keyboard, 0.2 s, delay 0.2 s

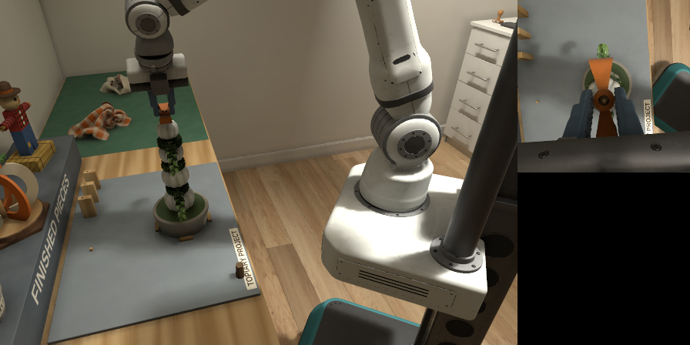R -212 337 765, -9 94 33, 97 0 26, 22. Base. Camera 668, -1 55 83, 100 2 0

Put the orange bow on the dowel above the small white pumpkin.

> f1 x4
